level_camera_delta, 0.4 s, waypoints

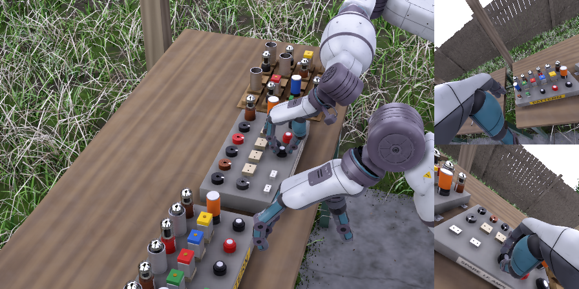R 156 998 1294, -6 100 7, -94 -8 32, 13, tips 21 40 153, 34 72 155, 9 74 156. L 134 754 728, 0 100 0, 100 0 0, 119, tips 22 14 152, 30 -130 154, 6 -130 154. Base. Camera 1062, -1 61 79, 100 2 0

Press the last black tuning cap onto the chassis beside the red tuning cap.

R500518500500500500487t500506498i499497499m500493497 L501500500 B500500500
